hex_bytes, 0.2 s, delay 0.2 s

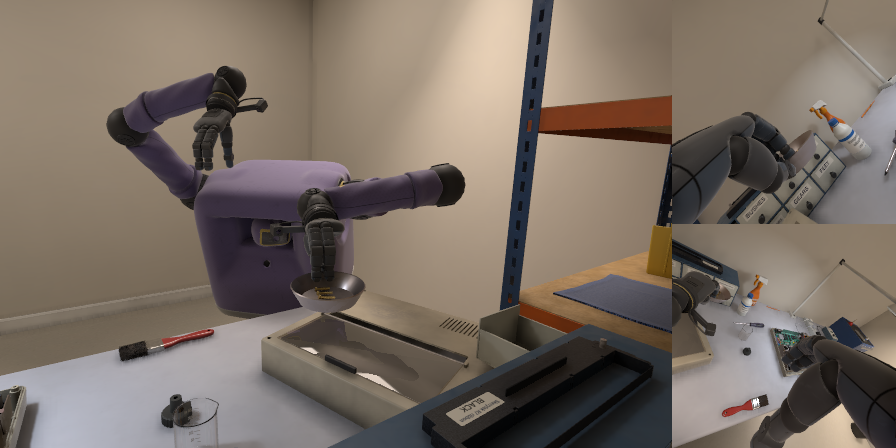R -246 22 781, 0 100 0, -22 0 -98, 83, tips 17 -11 104, 26 92 107, 7 92 107. L -18 177 536, 13 77 -62, -15 63 76, 0, tips 17 -35 104, 26 -47 106, 7 -47 106. Camera 390, 0 18 98, 100 -2 0

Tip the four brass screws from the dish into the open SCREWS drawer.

8048028018008008000008008008008008008008008008006AC7A2841791675769FFF800800800800800800800800800
